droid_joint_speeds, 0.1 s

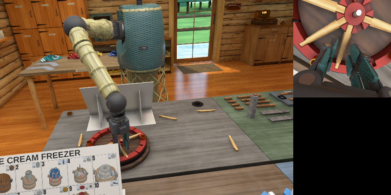R joints 104 19 37 71 -55 -52 9, 903 -182 74, -1 0 -100, -41 91 0, 30. Torso joints 746. Base. Camera 1705 -114 696, -90 7 -43, 10 99 -5

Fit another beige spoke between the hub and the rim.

[0.31, 0.26, -0.04, 0.39, -0.08, -0.03, 0.23, 0.73, -0.007, 0.000, 0.000, 0.00]
